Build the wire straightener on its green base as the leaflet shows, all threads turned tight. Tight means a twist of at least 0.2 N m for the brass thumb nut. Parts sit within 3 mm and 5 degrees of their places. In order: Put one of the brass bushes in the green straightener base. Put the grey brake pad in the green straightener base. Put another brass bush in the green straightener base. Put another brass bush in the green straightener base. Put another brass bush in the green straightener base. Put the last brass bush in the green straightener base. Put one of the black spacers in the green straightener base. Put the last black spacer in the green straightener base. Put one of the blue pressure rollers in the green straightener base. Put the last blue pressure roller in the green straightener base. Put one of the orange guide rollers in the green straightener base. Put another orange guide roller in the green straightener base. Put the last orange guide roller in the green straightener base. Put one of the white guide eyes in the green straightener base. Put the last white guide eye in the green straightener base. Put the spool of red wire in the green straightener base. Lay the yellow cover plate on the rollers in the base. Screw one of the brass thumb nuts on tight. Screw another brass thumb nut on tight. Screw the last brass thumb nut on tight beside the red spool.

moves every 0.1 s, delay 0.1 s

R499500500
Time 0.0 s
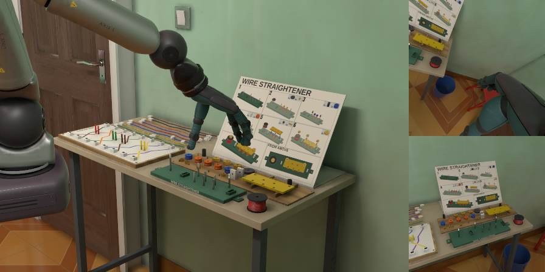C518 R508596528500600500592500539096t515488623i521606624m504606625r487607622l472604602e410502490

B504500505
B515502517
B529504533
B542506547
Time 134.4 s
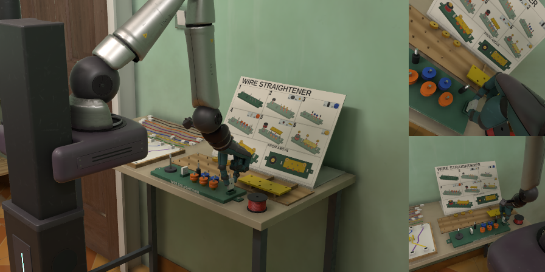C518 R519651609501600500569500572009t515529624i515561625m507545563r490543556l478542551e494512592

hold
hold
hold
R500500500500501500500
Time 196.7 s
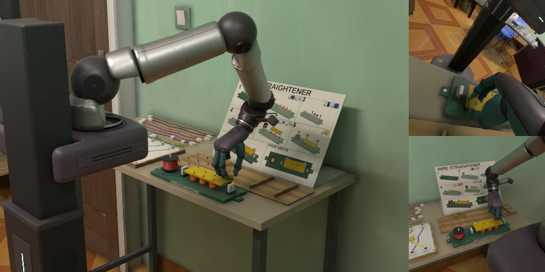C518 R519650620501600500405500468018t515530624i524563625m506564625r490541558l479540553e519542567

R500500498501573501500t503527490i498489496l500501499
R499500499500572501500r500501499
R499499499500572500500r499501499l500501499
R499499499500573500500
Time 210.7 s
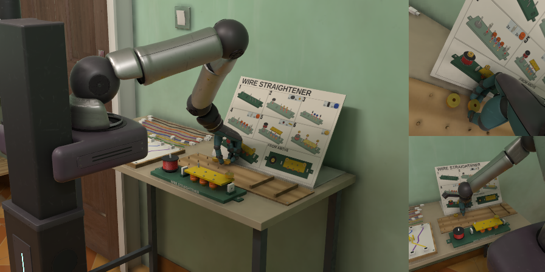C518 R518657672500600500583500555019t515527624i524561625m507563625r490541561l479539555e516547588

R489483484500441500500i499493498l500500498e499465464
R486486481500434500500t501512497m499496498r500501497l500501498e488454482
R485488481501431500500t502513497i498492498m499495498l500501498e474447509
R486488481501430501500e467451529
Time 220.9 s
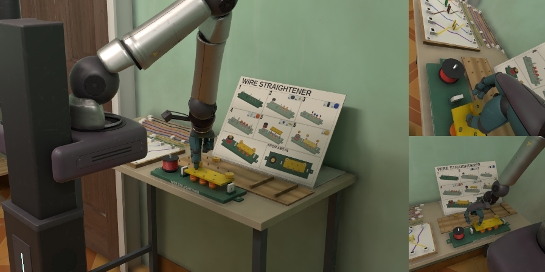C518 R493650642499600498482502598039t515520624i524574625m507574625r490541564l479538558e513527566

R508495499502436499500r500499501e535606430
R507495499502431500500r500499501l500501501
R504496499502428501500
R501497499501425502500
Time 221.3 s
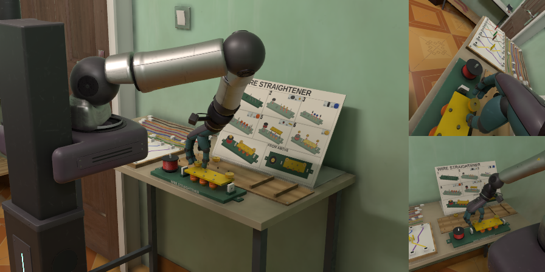C518 R495650642501600499421502562038t515520624i524574625m507574625r490540566l478539559e523557551

R499498499501424502500
R498499500500424501500
R498499500499424501500
R498499500499424500500
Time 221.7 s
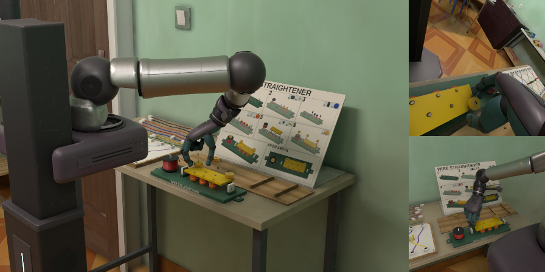C518 R496649642501600501401501484038t515520624i524574625m507574625r490540566l478539559e523565568

R498499500499423500500e486492569
R498499500499423500500
R498498501499424500500
R499498501499424499500
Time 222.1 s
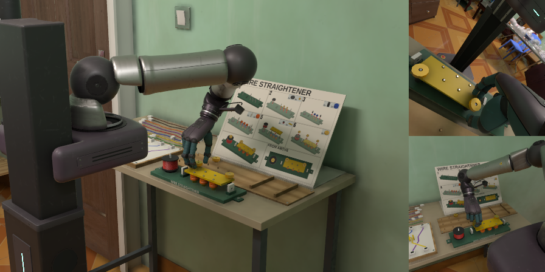C518 R495649642500600501454501411038t515520624i524574625m507574625r490540566l478539559e519563587

R499498500499424499500
R499499500499424499500e486481527
R499499500499424499500
R499499500499424499500
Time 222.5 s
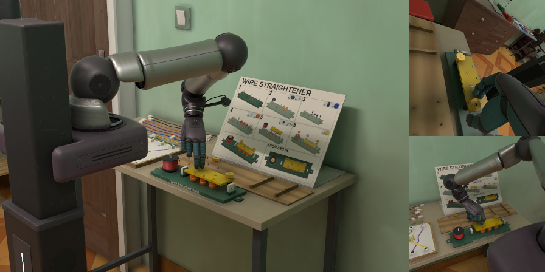C518 R495649642500600501525501403038t515520624i524574625m507574625r490540566l478539559e514556596

R499499500499424499500e495474500
R499499499499424499500
R499499499500424500500
R499499499500424500500e502468474
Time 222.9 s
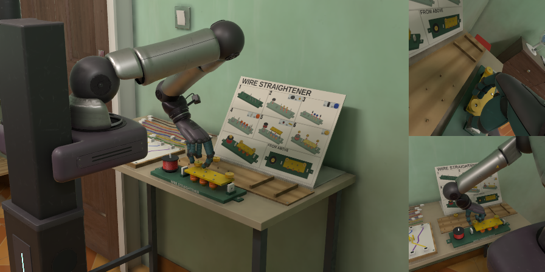C518 R496649643500600500589500454038t515520624i524574625m507574625r490540566l478539559e513548595

R499498499500425500500
R498498499500425499500e504469458
R498499498500425499500
R498499498500424500500e502471444
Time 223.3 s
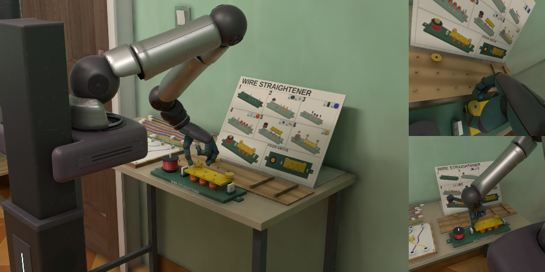C518 R496649643500600500594500534038t515520624i524574625m507574625r490540566l478539559e514537583

R498499497500424500500
R498499497500424500500
R499499497501424500500
R500499497501424500500
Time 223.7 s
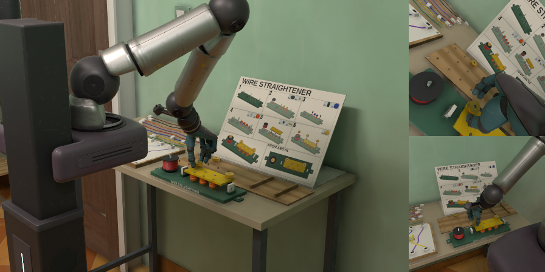C518 R495649643500600500538500592038t515520624i524574625m507574625r490540566l478539559e513529568

R501499496500424500500
R502500495500424500500e503506494
R503500496500425500500
R502499497500425501500
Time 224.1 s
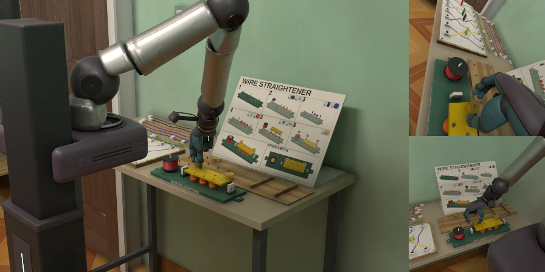C518 R495649643501600500457500590038t515520624i524574625m507574625r490540566l478539559e514528565

R502499498500425501500
R502499499499425501500
R502499499499425500500
R502499500499425500500
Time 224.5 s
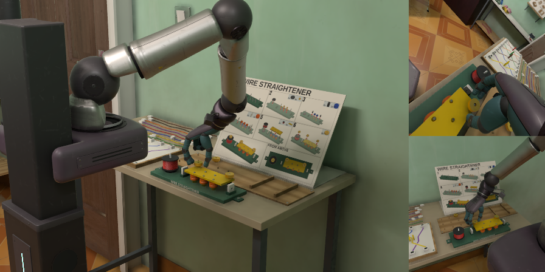C518 R495649642501600501404500530038t515520624i524574625m507574625r490540566l478539559e516536575

R502499500499425500500
R501499501499425500500
R501498502499425500500
R500498502499425500500
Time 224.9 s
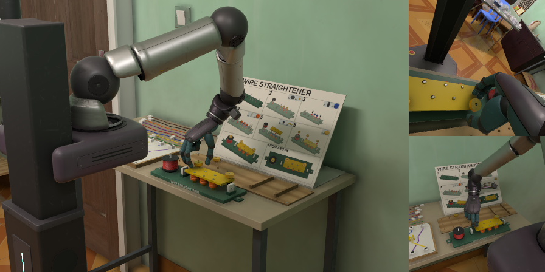C518 R495649642501600501414501450038t515520624i524574625m507574625r490540566l478539559e513542591

R500498502499425500500
R500499502499425500500
R499499502499435500500
R499499502499457500500
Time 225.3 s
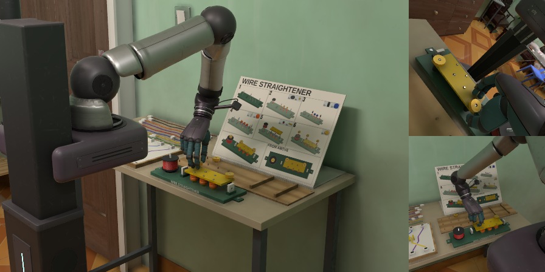C518 R496649642500600501477501403038t515520624i524574625m507574625r490540566l478539559e506540603

hold
hold
R500499500500497499500
hold
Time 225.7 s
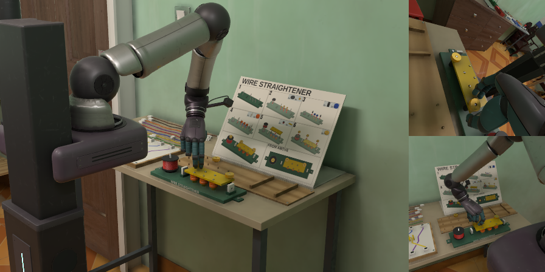C518 R495649642500600500496500400038t515520624i524574625m507574625r490540566l478539559e504540606

hold
hold
Rt500504500i500496500m500496500
hold
Rt500504500i500496500m500496500
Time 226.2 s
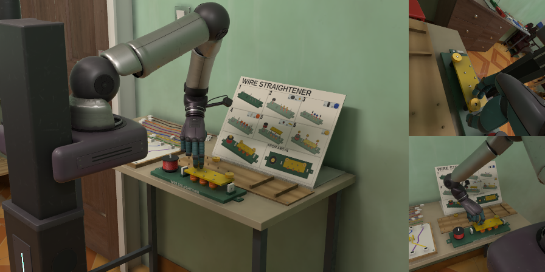C518 R495649642500600500496500400033t515523624i524571625m507571625r490540566l478539559e504539606

Rt500504500i500496500m500496500
Rt500504500i500496500m500496500
Rt500504500i500496500m500496500
Rt500504500i500496500m500496500
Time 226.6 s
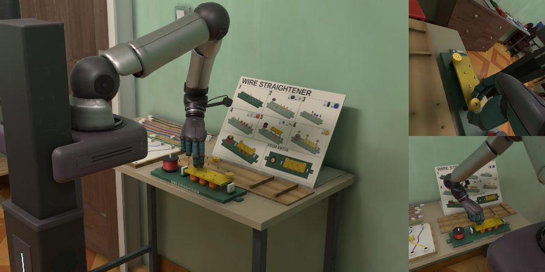C518 R495649642500600500496500400025t515527624i524567625m507567625r490540566l478539559e504539606

Rt500504500i500496500m499500500
Rt500504500i500496500
Rt500499500i500498500m500501500
Rt500504499m500497499
Rt501509497i499496498m500494498r500500497l501500498
R499500499500511500500
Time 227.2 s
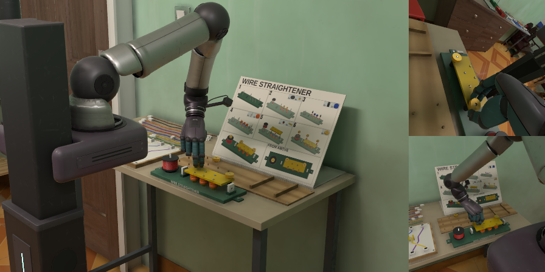C518 R495649642500600500496500400019t515530624i524563625m506566625r490540565l479539559e504539606

R500500499500532500500m500495499r500500497l501500497
R500499498501553500500i499496499r500500497
R500499498501567500500t500508498l501500498
R499499498501573501500r500500497l500500498
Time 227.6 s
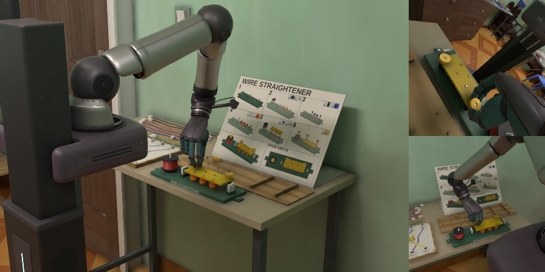C518 R496649642501600500444501417018t515530624i523563625m506565625r490540561l479540555e507541601

R499500498500575501500t500509498i500495499m500495498l500500498
R499499498500575501500t501509498r500501497l500500498
R499499499500575501500t501510498l500501498
R499499499500576500500r500501498l500501498
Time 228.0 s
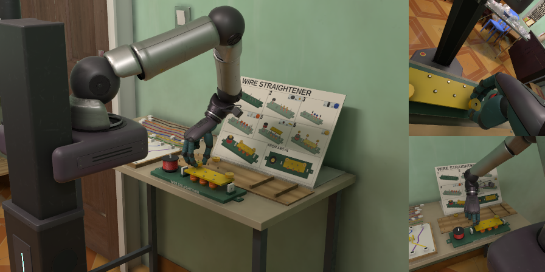C518 R495649642501600500403500475018t515530624i524562625m507565625r490541558l479540553e514540587

R499499499501576500500t501511497m499495498
R499499499501576500500r499501499l500501499
R499499500501576500500l500501499
R499499500501576501500t501512497r500501499
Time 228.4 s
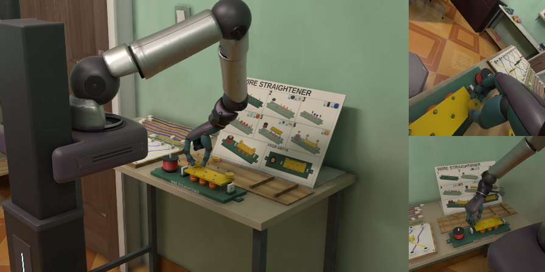C518 R495649642500600499416501555018t515530624i524562625m506565625r490542557l478541552e515533571

R499499500501575500500i499496499r500501499
R499499501501575500500m500495499
R500499501500575500500t501513496r500501499
R500500501500576499500e501502507
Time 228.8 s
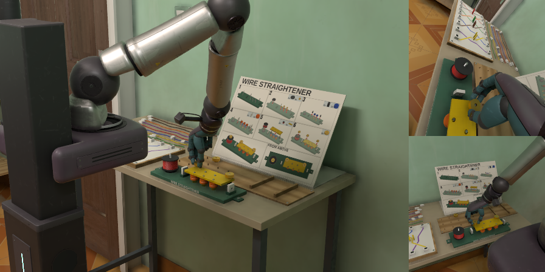C518 R494649642499600500484500599018t515529624i524561625m506564625r490542556l478542551e513528563

R500500500500576499500
R500500499500575499500
R500499499499575499500t502514496e505523546
R500499500499575499500t502514496
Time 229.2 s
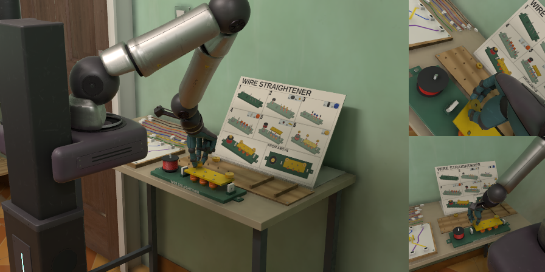C518 R495649643498600501562501578018t515529624i524561625m506564625r490543556l478542551e515532571

R500500500499575498500e500531559
R500500500499575498500
R500500500498575499500
R500499500498575499500e496534542
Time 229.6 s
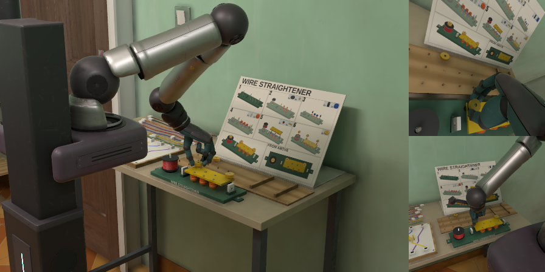C518 R495649643499600501600501507018t515529624i524561625m506564625r490543556l478542551e514541588

R499499500499576500500
R499500500499576500500
R500500500499576500500e501534516
R500500500499575500500
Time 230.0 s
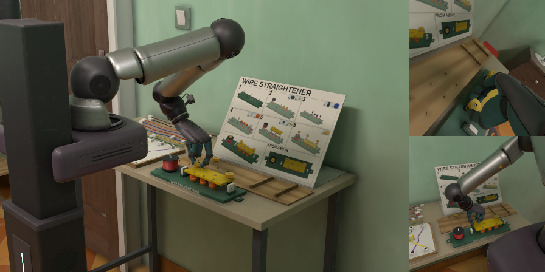C518 R495649643500600501573500431018t515530624i524561625m506564625r490543556l478542551e513551597

R500500499500575500500
R500500499500575500500
R500499499500576500500e511525482
R500500499500576501500
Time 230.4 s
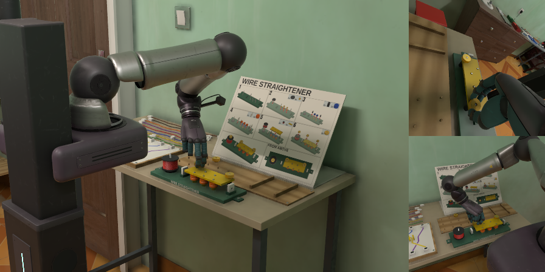C518 R496649642501600500498500400018t515530624i524562625m506565625r490543556l478542551e515560595

R500500499500575501500
R499500498500575501500
R499500498500575500500t502511497i499494498m500493497
R499499499500576500500e514506441
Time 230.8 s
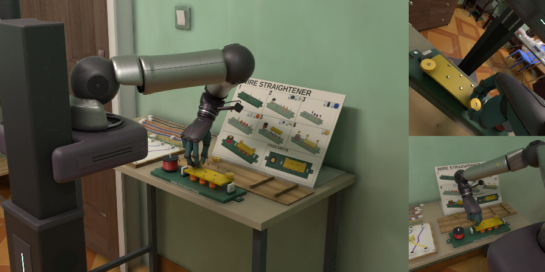C518 R495650642500600500425500433018t515531624i524562625m506565625r490543556l478542551e520564583

R499499499500576500500
R499499499501576501500
R499499499501576501500
R499499499501576500500
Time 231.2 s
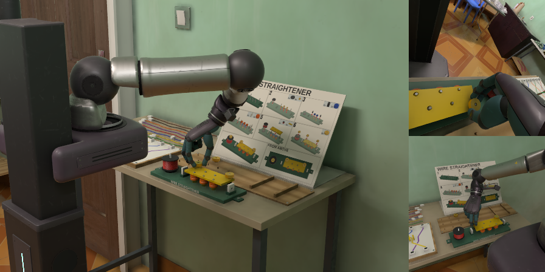C518 R495650642501600499402501521018t516530624i524562625m506565625r490543556l478542551e524564562

R499499500501576500500
R499499500501574500500
R498500500501570500500
R497500500501566501500t500512497
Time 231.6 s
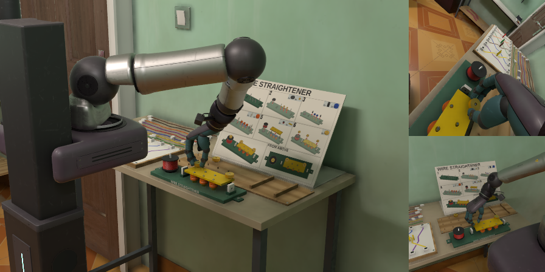C518 R495650642501600498439502579017t516530624i524562625m506564625r490543556l478542551e521550549

R496500500501562501500
R497499500502559501500e445406602
R500498500502551499500i499497500m500495499
R503496500502535498500
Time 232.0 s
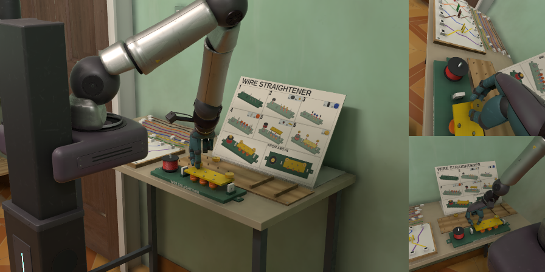C518 R493650642498600499500501600017t513530624i523559624m506565625r490543556l478542551e508521574

R504497499501519497500t505513496i499499499m500494498
hold
hold
Rt499511497i499495499m500493498
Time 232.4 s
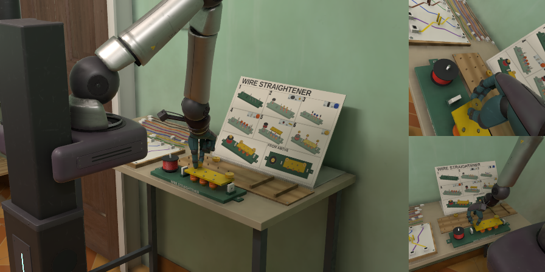C518 R494650642500600500516500599017t517531624i523562625m506565625r490543556l478542551e501516583

hold
Rt499506498i500497499m500496498
Rt500501500i500500499m500499500
Rt500499500i500502500m500502500
Rt500497500i500504500m500504500
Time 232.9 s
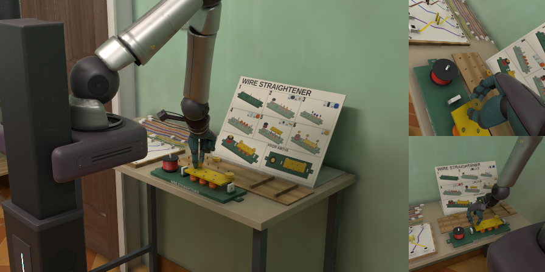C518 R494650642500600500517500599019t518530624i524563625m507566626r490543556l478542551e501516584

Rt499492499i500508500m500508499r500499501l500499501
Rt498490500i500509500r500499502l500499504
Rt498493500r500499505l500499503
Rr500499504l501499505
